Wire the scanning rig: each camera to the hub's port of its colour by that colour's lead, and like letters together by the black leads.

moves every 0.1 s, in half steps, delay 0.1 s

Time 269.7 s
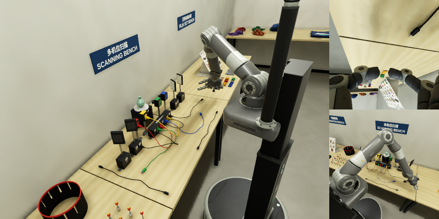C532 R593710665511580559404492527017t500479658i530625657m500519660r470624657e564576568

R510502490482522501500
R505500487481520504500
R500496486481520504500e534488510
R494496481480516505500e528490507
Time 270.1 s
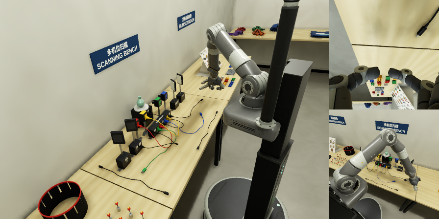C532 R595710663519587546410497544017t500479658i530625657m500519660r470624657e573572571

R484494480480514508500e531490507
R484490480478514509500e531490507
R481486480480512511500
R478486479481510512500
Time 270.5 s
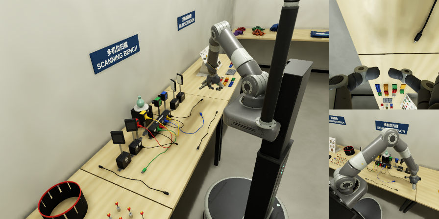C532 R593709658519593530416500555017t500479658i530625657m500519660r470624657e579570572

R477484481483508511500
R477482484483508511500
R474482484483506511500
R475482485485506511500
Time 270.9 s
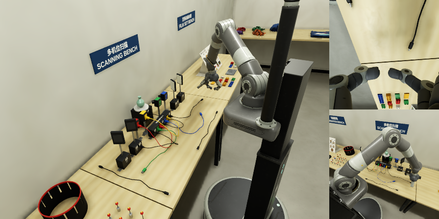C532 R587705654513598516420501560017t500479658i530625657m500519660r470624657e585568573

R476482486487504512500
R479482487488504511500e511496500
R482484489491504508500
R482486492493502507500
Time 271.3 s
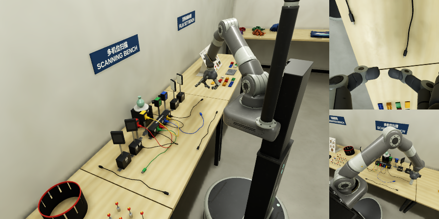C532 R582701650505600505422501563017t500479658i530625657m500519660r470624657e589567573

R486488494493500507500
R493490496494500505500
R494494497
hold
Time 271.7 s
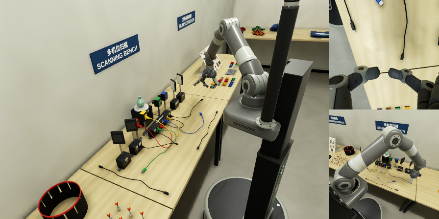C532 R579699648501600500423500563017t500479658i530625657m500519660r470624657e591566573

hold
hold
R487518515
R472540532503502500500
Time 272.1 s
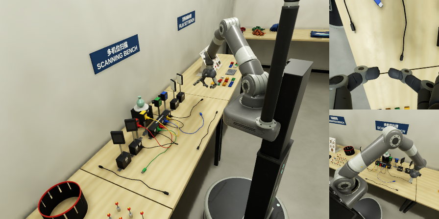C532 R578698648500600500423500563017t500479658i530625657m500519660r470624657e591566573

R457562545506502497500
R453572552510502496500
R456572549510502496500
R463564543511500498500
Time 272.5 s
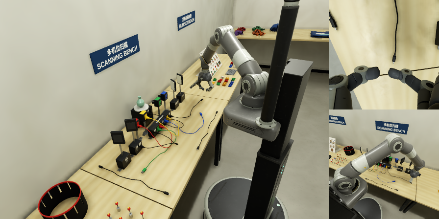C532 R570711658502600503424499565017t500479658i530625657m500519660r470624657e584579580

R475550529
R487536515
R496520507503500500500
R499506501
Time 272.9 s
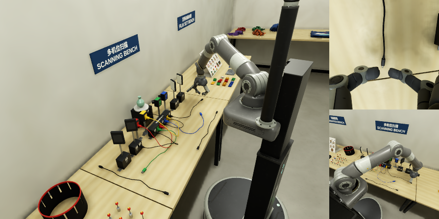C532 R564722664503600508424498565017t500479658i530625657m500519660r470624657e579592584

hold
hold
hold
hold
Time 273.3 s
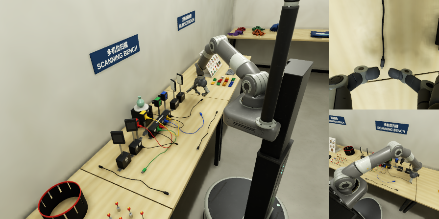C532 R564723665503600508424497565017t500479658i530625657m500519660r470624657e579592584

R501498501
hold
R501500501
hold
hold
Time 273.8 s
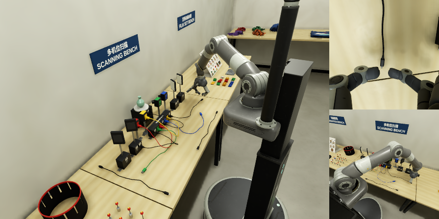C532 R564723665503600509424497565017t500479658i530625657m500519660r470624657e579592584

hold
R499518496500502500500
R496538493500504500500
R493548493500506500500
R493546493500508500500
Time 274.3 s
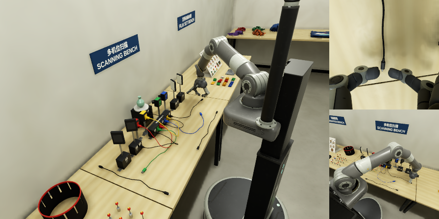C532 R564727664504600508425497566017t500479658i530625657m500519660r470624657e579595585

R496538493500506500500
R497528497
R499522499
R499518499t500505500m500495500
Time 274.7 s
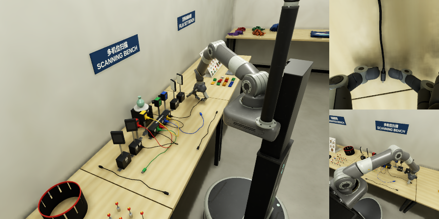C532 R563736663504600508428497569017t500479658i530625657m500519660r470624657e577601586

R500510500t500506500
Rm500495500
R499502499t500504500m500495500
Rt500503500m500495500
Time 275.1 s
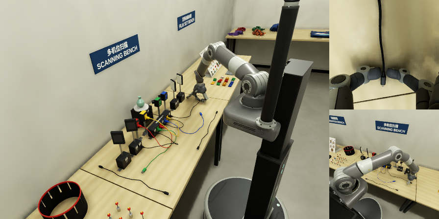C532 R563738663504600508427497569007t500484658i530625657m500514660r470624657e577603586

Rt500503500m500495500
Rt500503500m500495500
Rt500501499m500496498r500499501
R500502500t500503498i500498502m500494497r500496503
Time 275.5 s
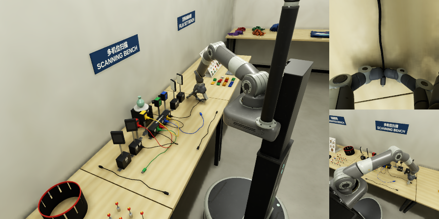C532 R563738663504600508427497569000t500486658i530625657m500510661r470624657e577603586

R500496500i500497503r500496504
R499486499500498500500i500496503r500496504
R496472493501488499500r500496504
R489466485503476500500i500498502
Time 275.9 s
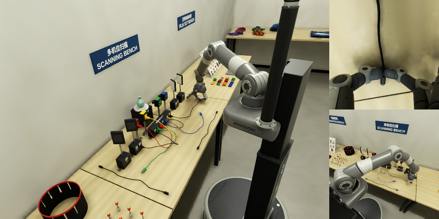C532 R562736663504600508426497567000t500486658i530621660m500509660r470621661e577602586

R484472480503460503500i500496503r500499500
R485484478501448501500
R485492478501444501500i500498501
R485494478503444503500i500499500r500499501
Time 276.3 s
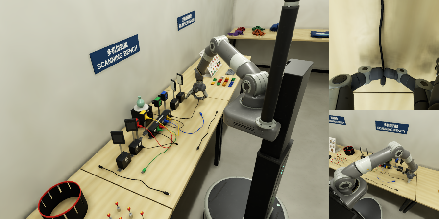C532 R559731658499599511408495539000t500486658i530616664m500509660r470618662e580593584

R487496480501444504500
R486496483501444504500
R486498483501444504500
R487498480500444506500
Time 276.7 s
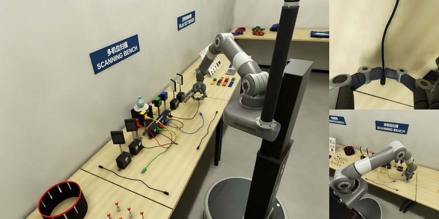C532 R555730654492599511400492496000t500486658i530616664m500509660r470617663e588589585

R488498481500444506500
R488498481500446506500
R485498481500446506500
R485498481498444504500
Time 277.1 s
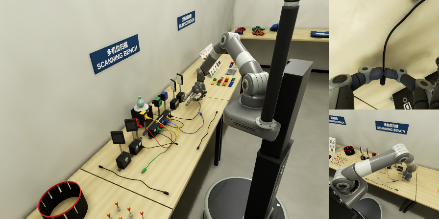C532 R552730649484599506412489454000t500486658i530616663m500509660r470617663e597589587

R485498481497444506500
R482498478497446506500
R474496467497450503500
R463494455497460503500
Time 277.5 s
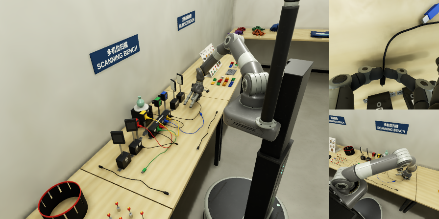C532 R548729644481598497440486422000t500486658i530616663m500509660r470617663e604593589

R450494437499478501500
R440494427
R434496433
R439502450
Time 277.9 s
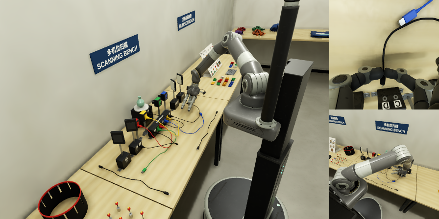C532 R537728630481598494452485414000t500486658i530616663m500509660r470617663e600589588

R453510476499500501500
R466512496
R483508502
hold
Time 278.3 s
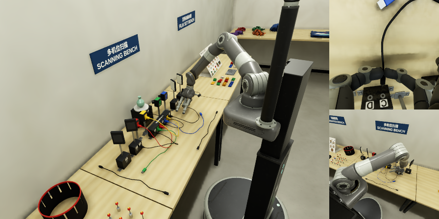C532 R527730626480598493452484414000t500486658i530616663m500509660r470617664e592590587

R500500500
R500500500
R496500501
R481498509500498500500
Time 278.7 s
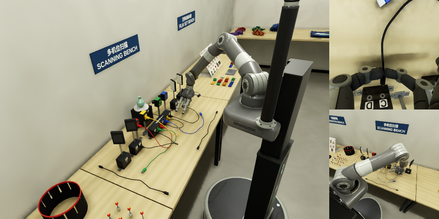C532 R527730626480598493452484414000t500486658i530616663m500509660r470617664e592590587

R467498517499496499500
R464500520497494497500
R470500517
R480500513
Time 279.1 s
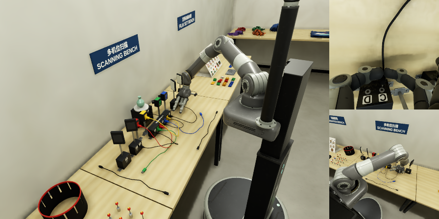C532 R520730629482598491454483413000t500486658i530616663m500509660r470617664e588595587

R484502509
R487504507
R488504505
R490502507
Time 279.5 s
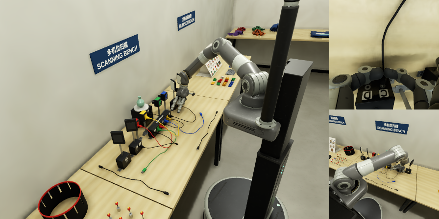C532 R517731631482598491454483413000t500486658i530616663m500509660r470617664e585598587

R488498508
R489498502
R490496501i500499501m500494497r500498501
Rt500504498i500498502m500493496r500497502
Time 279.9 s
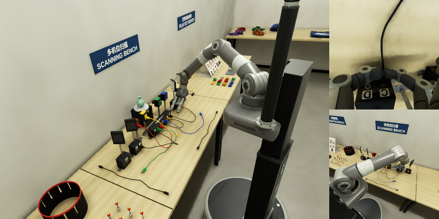C532 R516731632482598491454483413000t500486658i530616663m500508660r470617664e584599587

hold
Rt500505497i500497502m500492495r500498502
R486496508501504504500
R478494515504508507500t500506497i500497502m500490494r500497502
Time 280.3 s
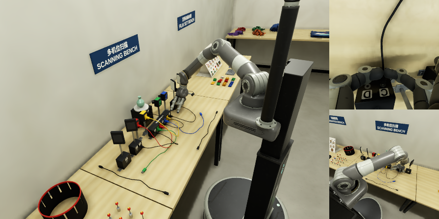C532 R515731632482598491454483413000t500486658i530613666m500508660r470614666e584599587

R474492516
R473492515t500507496i500497502m500488493
R471492516i500497502r500497502
R473490517
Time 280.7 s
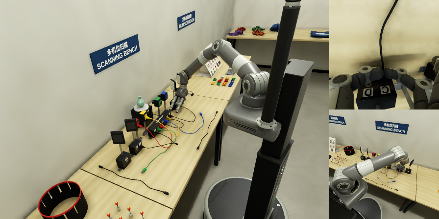C532 R514730633480598492451483415000t500487657i530610668m500509660r470611668e584600588

Rt500508496i500497502m500486492r500496502
hold
Rt500509496i500497502m500485491r500497501
Rt500509495i500497502m500484490r500498501
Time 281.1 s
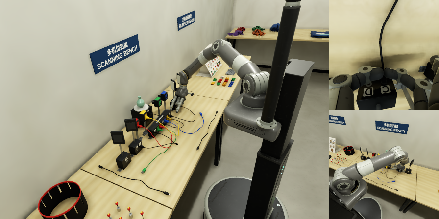C532 R514730633480598492451483415000t500487657i530607670m500509660r470606670e584600588

R474492513
R484492509t500506497i500504498m500489493r500504498
R494492503t500501499i500513491m500498497r500513491
R497492503t500492501i500516489m500509500r500518487
R498492504t500491501i500514489m500511500r500515489
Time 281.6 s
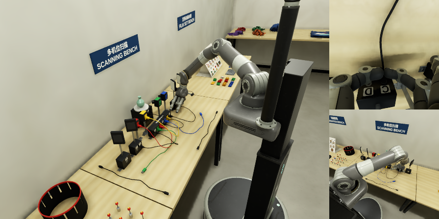C532 R514730633479598493451483414000t500487657i530610668m500509660r470610668e584598587

Rt500491501i500508493m500511501r500508494
Rt500495500m500505500
Rt500499500i500505496m500501500
R501496499i500505496
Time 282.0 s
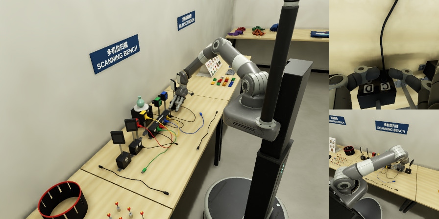C532 R514729633479597493452483414019t500478658i530621661m500520660r470624657e585598587

R510480496500504500500m500499500
R523462492500512500500
R546460476504526499500
R565468458506540497500
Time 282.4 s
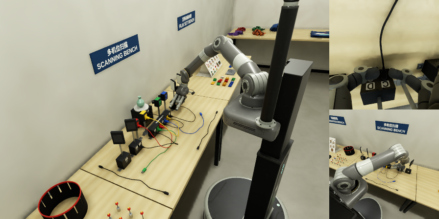C532 R517725633478597494448484416018t500478658i530624658m500519660r470624657e587593586

R570482449504548496500
R567494449504550496500
R563500450504552493500
R563498450504552493500
